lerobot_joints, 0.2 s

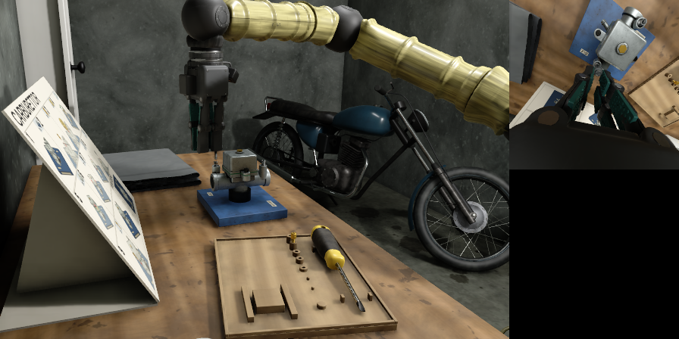R joints 119 43 71 96 111 89 -162, 771 -211 963, 1 0 -100, -51 86 0, 13. Torso joints 447. Camera 746 655 1164, -8 -96 -28, -100 8 1
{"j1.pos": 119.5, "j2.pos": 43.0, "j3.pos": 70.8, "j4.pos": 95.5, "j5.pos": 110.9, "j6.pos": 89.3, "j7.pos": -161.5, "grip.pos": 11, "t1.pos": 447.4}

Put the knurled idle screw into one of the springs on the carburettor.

{"j1.pos": 119.3, "j2.pos": 43.1, "j3.pos": 70.8, "j4.pos": 95.5, "j5.pos": 110.8, "j6.pos": 89.1, "j7.pos": -162.0, "grip.pos": 0, "t1.pos": 447.4}
